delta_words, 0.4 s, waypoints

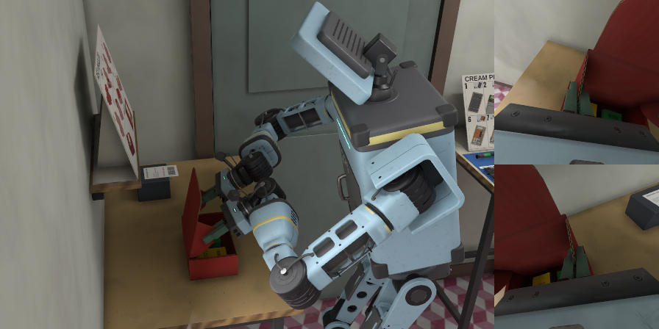R -141 956 1449, -84 53 -6, -6 2 100, 2. L -106 956 1268, -82 53 -23, -29 -3 96, 2. Base. Camera 1089, 0 50 87, 100 0 0

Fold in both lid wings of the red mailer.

R right 19 down 28 away 5 tipnear 2 ccw 5 tipleft 23 open 1 L right 21 down 26 away 1 tipnear 6 cw 5 tipleft 22 open 1 B500500500
